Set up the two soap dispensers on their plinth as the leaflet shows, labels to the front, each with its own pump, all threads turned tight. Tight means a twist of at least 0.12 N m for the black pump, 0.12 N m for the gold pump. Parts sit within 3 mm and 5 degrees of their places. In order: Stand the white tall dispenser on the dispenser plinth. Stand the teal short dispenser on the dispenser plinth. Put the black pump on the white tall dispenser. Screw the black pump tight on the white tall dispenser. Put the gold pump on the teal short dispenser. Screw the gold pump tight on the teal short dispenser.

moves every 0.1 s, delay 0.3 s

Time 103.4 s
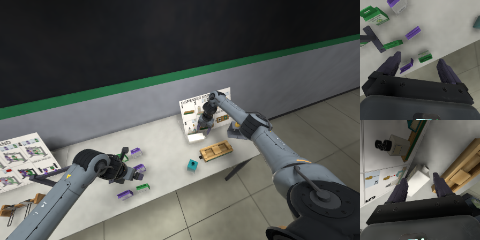C551 R543699381492599489583501444066e578610326 L441675299507598517596498472094e413593219

R495504497494537514500
R494509497496527510500e529515483
R492516496498512505500e508510492
R489520497
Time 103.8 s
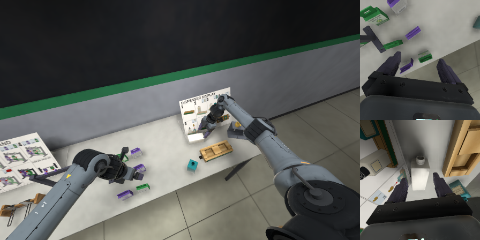C551 R541701378465593487537501407066e583614323 L441675299508598517596498472094e413593219

R489523497
R490522498
R490519498
R493513499
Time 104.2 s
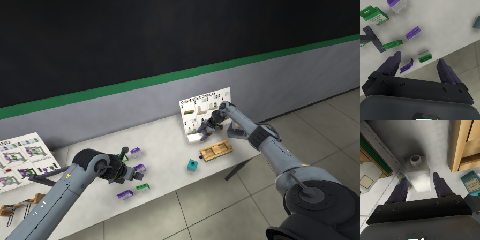C551 R537710376457590491520500402066e586620318 L441674299507598517596498472094e413592219

R497507499501500500460
R499503500500500500460
R500502500500500500460
hold
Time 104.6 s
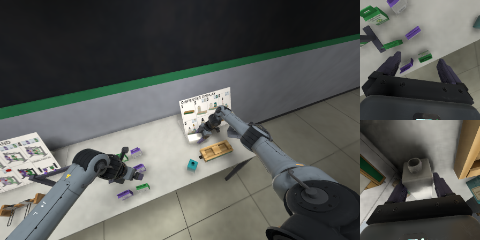C552 R533715376457590491521500402066e581621319 L441674299507598517596498472094e413592219

R501500500500500500460
R501500500500500500490
R500500500500500500490
R500500500500500500490
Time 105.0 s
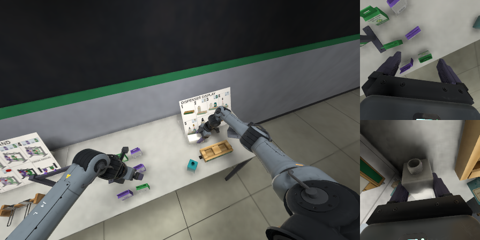C551 R533716376457590491521500402059e580621319 L441674299507598517596498472094e413592219

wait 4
R502486497500498497500
R504472495501494495500
R508469493503485492500
R510473490505476488500
R511478490508467486500e508477512
R513484490510462485500e509470514
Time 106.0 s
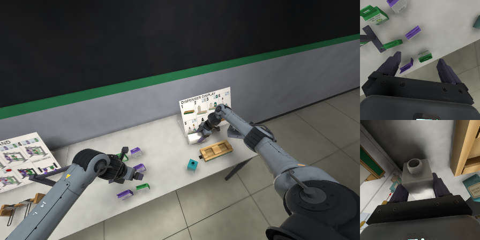C551 R539706379461592490525500403059e590616322 L445670303508598517596498472094e417588224

R515487491512461486500e515472510
R514488490514460489500e522478503
R514489490516460491500
R512489491517461494500
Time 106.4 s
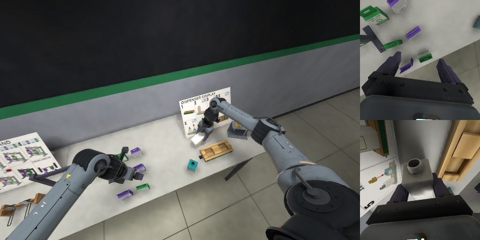C552 R539701370487599490567501425059e590611322 L441674299508598517596498472094e413592219

R510490492518460497500
R508490492518460499500
R506490491518461503500
R505491491517461506500
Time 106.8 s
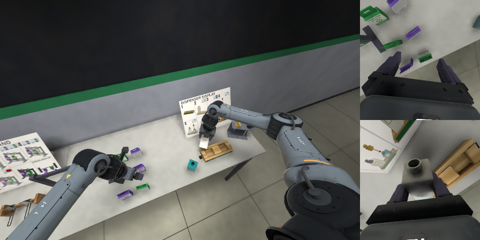C552 R546696365501599516599501487059e607599320 L441675299508598517596498472094e413593219

R505492490516463508500
R503492490514465510500
R502493490512467511500
R502494490510468512500
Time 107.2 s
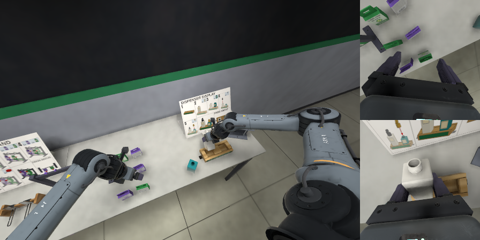C552 R549693362484592536592500539059e620587315 L441675299508598517596497472094e413592219

R503495490509469512500
R503496490508471512500
R502498490505472513500
R502500490503473513500
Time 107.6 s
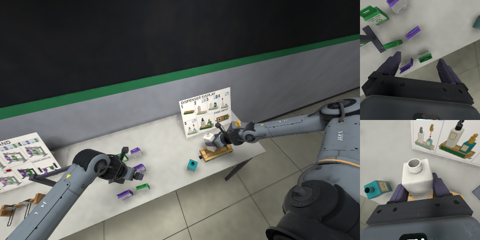C551 R554686360452580535560501580059e630570315 L445670303508598517596498472094e417588224

R502501491503474513500
R502502492502475512500
R500503493500475511500
R500504494499476511500
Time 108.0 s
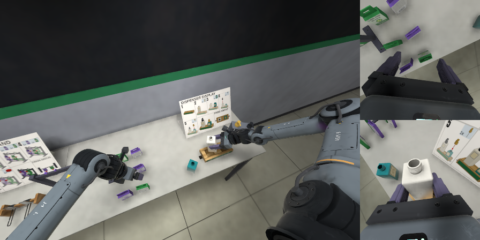C551 R555685355426566515520501598059e630572315 L445670303508598517596498472094e417588224

R500504495498479510500
R500504495497482508500
R499502498498489505500
hold
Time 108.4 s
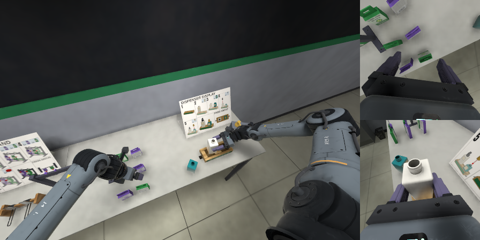C551 R556687352416551484481500598059e627584316 L445670303508598517596498472094e417588224

hold
hold
R500505500
R500511500
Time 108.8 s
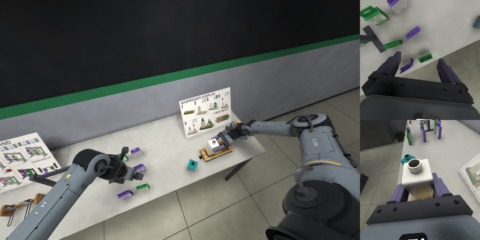C552 R551692346416543468464500593059e618596314 L441675299507598517596498472094e413592219

R499513500
R500512500
R500512500
R500512500500500499522 L500500500
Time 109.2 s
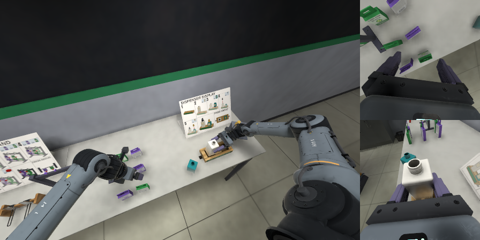C552 R551695346416544468464500593059e617598314 L441675299508598517596498472094e413592219

R500508500
hold
hold
hold
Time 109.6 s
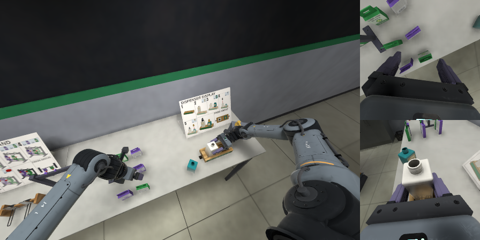C552 R551700346416544468464500593059e614603314 L441675299507598517596498472094e413592219

hold
hold
R500500500
hold
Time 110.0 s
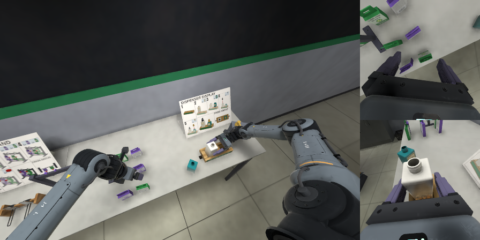C552 R551701346416544468464500593080e614603314 L441675299508598517596498472094e413593219

hold
R502486501500500500514
R504470502
R506459503
R504458500500501500500
R498469496501504497500
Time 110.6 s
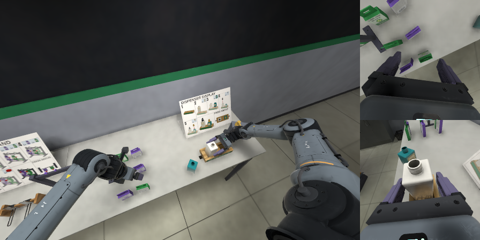C552 R551699346416544468464500593081e615601314 L440675299507598517596498472094e413592219

R492484492502508493500
R487493490503511490500
R484497488503513489500
R481501484502514488500
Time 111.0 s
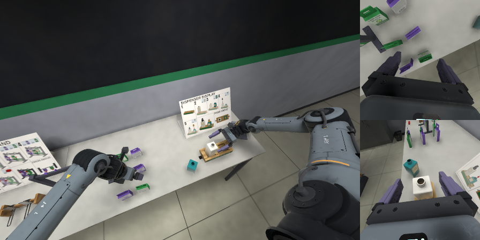C551 R552682346417547471467500594094e623585312 L441675299508598517596497472094e413593219

R478504482502513487500
R479505482501513487500
R481506483500513487500
R482507484500513487500
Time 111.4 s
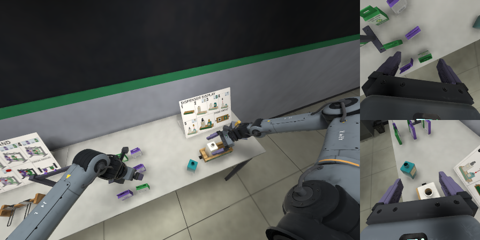C551 R545681340422561489486500599094e626573310 L441675299508598517596498472094e413592219

R483509484500514487500
R484510483499514487500
R485511483498513488500
R486513484497513488500
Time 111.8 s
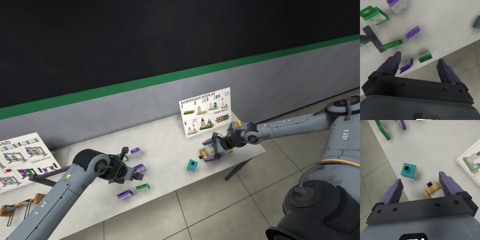C552 R535684332437578506509500600094e626574311 L441675299508598517596498472094e413592219

R486514485496513488500
R487513486496512489500
R490512488497510490500
R495507493498506494500
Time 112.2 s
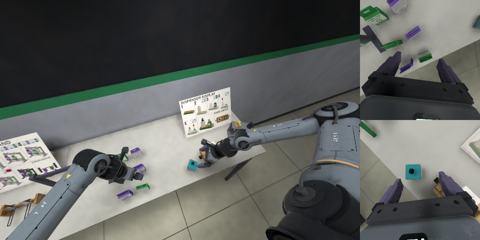C552 R529689324455588513530501595094e621586314 L441675299507598517596498472094e413592219

hold
hold
hold
R495512501500500500484e493507503
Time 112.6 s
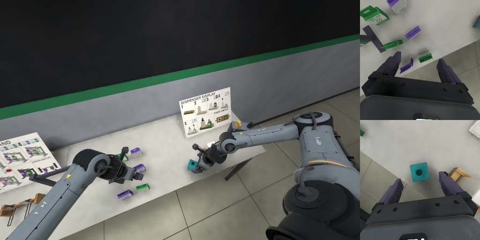C552 R525693320467593515541500591094e617594315 L440675299507598517596498472094e413592219

R492523503e488517502
R489529504500499500500e487523500
R489532504
R490528504500499500500
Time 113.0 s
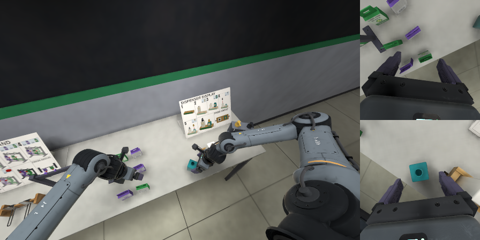C552 R525695320467593515542500591094e615596316 L441675299508598517596498472094e413593219

R493521503
R496513502
R498507501
R499503501
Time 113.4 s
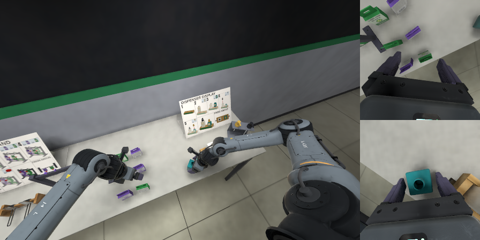C552 R520708322467593514540500592078e610606316 L441674299507598517596498472094e413592219

hold
hold
R500500500500500500460
R500500500500500500460
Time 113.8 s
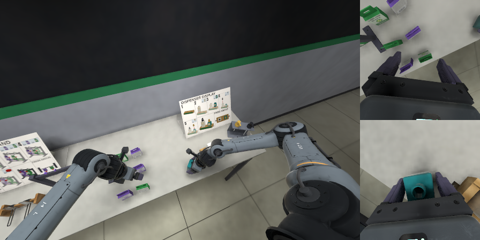C552 R518712323467593514540500592078e608609315 L441675299507598517596498472094e413592219

R500500500500500500460
hold
R500500500500500500460
R500500500500500500460
R500500500500500500490
R500500500500500500490
